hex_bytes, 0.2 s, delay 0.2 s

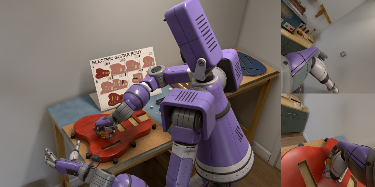R -132 1117 1183, 0 100 1, -89 -1 45, 12, tips 17 28 107, 18 64 108, 6 45 63, -11 43 56. L -248 872 859, -32 -1 95, 94 -12 31, 96, tips 15 12 123, 21 -106 124, 4 -106 125, -13 -107 122. Base. Camera 1181, 3 58 81, 100 -5 0

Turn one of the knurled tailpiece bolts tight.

8078047FF8047FF308E0D80380F803800800800800800800800800800800800800800800800000800800800800800800800800800800800800800800800
